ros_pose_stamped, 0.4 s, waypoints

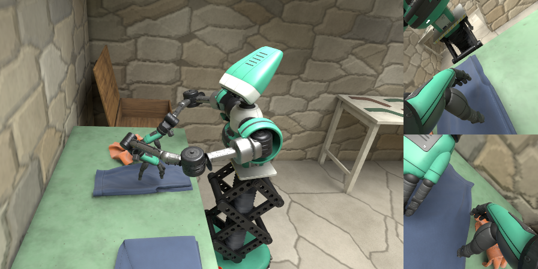R 481 -124 885, -1 0 -100, 100 6 -1, 88, tips 15 -5 125, 21 98 125, 4 98 125, -12 99 122, -28 99 105. L 483 50 869, 1 0 -100, 99 14 1, 89, tips 15 5 124, 21 -99 125, 4 -99 125, -13 -99 122, -27 -99 105. Base. Camera 554 1232 1750, -21 -86 -47, -98 18 11
right_pose: {position: {x: 0.4810, y: -0.1240, z: 0.8852}, orientation: {x: -0.684, y: -0.729, z: 0.002, w: 0.002}}
right_gripper: {position: 0.0880}
right_thumb: {thumb_x: 0.0152, thumb_y: -0.0048, thumb_z: 0.1246}
right_index: {index_x: 0.0214, index_y: 0.0982, index_z: 0.1255}
right_middle: {middle_x: 0.0040, middle_y: 0.0983, middle_z: 0.1253}
right_ring: {ring_x: -0.0124, ring_y: 0.0987, ring_z: 0.1216}
right_little: {little_x: -0.0276, little_y: 0.0993, little_z: 0.1050}
left_pose: {position: {x: 0.4832, y: 0.0496, z: 0.8694}, orientation: {x: 0.656, y: 0.755, z: 0.004, w: 0.001}}
left_gripper: {position: 0.0886}
left_thumb: {thumb_x: 0.0150, thumb_y: 0.0051, thumb_z: 0.1244}
left_index: {index_x: 0.0213, index_y: -0.0986, index_z: 0.1253}
left_middle: {middle_x: 0.0038, middle_y: -0.0985, middle_z: 0.1253}
left_ring: {ring_x: -0.0126, ring_y: -0.0987, ring_z: 0.1217}
left_little: {little_x: -0.0275, little_y: -0.0987, little_z: 0.1053}
base: {forward: 0.0000, left: 0.0000, turn_left: 0.000}

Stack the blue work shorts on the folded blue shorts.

right_pose: {position: {x: 0.4849, y: -0.1120, z: 0.8205}, orientation: {x: -0.690, y: -0.724, z: 0.010, w: 0.015}}
right_gripper: {position: 0.0879}
right_thumb: {thumb_x: 0.0153, thumb_y: -0.0047, thumb_z: 0.1246}
right_middle: {middle_x: 0.0041, middle_y: 0.0985, middle_z: 0.1253}
right_ring: {ring_x: -0.0124, ring_y: 0.0989, ring_z: 0.1216}
right_little: {little_x: -0.0275, little_y: 0.0996, little_z: 0.1054}
left_pose: {position: {x: 0.4826, y: 0.0462, z: 0.8227}, orientation: {x: 0.668, y: 0.744, z: 0.013, w: 0.013}}
left_gripper: {position: 0.0887}
left_thumb: {thumb_x: 0.0151, thumb_y: 0.0050, thumb_z: 0.1244}
left_index: {index_x: 0.0213, index_y: -0.0982, index_z: 0.1252}
left_middle: {middle_x: 0.0038, middle_y: -0.0983, middle_z: 0.1251}
left_ring: {ring_x: -0.0125, ring_y: -0.0989, ring_z: 0.1217}
left_little: {little_x: -0.0274, little_y: -0.0988, little_z: 0.1054}
base: {forward: 0.0000, left: 0.0001, turn_left: 0.000}
